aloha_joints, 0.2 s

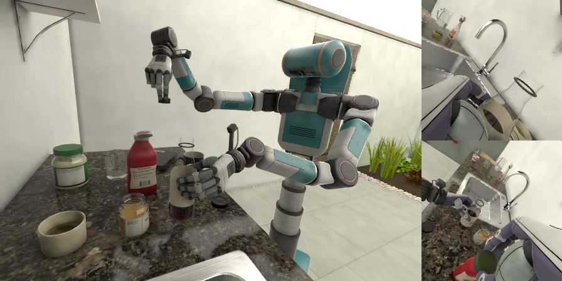R joints 84 43 -30 66 75 -102 -25, 608 -345 310, 0 1 -100, 76 65 0, 31, tips 16 22 122, 24 68 123, 6 68 123, -8 28 65, -17 31 57. L joints 53 -1 -48 72 -18 -46 134, 736 -131 143, 63 -74 -24, -76 -65 0, 56, tips 13 -10 123, 21 -81 123, 4 -82 123, -13 -83 120, -28 -78 107. Torso joints 420. Camera 1064 165 355, -80 -54 -26, -58 81 7
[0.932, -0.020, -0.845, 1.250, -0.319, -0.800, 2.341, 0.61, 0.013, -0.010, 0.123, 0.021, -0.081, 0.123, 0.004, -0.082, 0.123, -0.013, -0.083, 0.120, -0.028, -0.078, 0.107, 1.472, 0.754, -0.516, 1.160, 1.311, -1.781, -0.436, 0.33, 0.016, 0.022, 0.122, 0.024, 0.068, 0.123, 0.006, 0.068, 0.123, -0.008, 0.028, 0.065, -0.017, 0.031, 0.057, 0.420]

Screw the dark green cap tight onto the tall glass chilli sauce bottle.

[0.917, -0.016, -0.903, 1.404, -0.324, -0.948, 2.358, 0.45, 0.018, -0.025, 0.120, 0.021, -0.074, 0.123, 0.004, -0.076, 0.122, -0.012, -0.078, 0.120, -0.027, -0.078, 0.107, 1.468, 0.756, -0.514, 1.168, 1.313, -1.781, -0.432, 0.17, 0.016, 0.038, 0.117, 0.023, 0.059, 0.122, 0.006, 0.059, 0.120, -0.009, 0.028, 0.064, -0.017, 0.031, 0.058, 0.420]
